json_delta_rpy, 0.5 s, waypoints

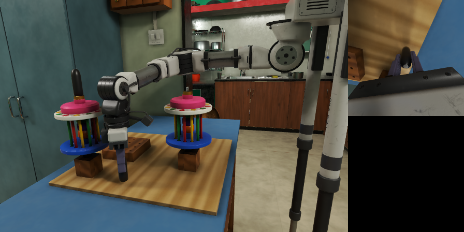R 691 350 877, 0 0 -100, -50 87 0, 26. Base. Camera 350 862 1172, 31 -92 -25, -95 -31 -4

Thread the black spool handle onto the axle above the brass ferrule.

{"arm": {"position": {"x": -35.0, "y": -35.4, "z": 106.1}, "rotation": {"roll": 0.1, "pitch": 0.0, "yaw": 6.4}, "grip": 0.00}}
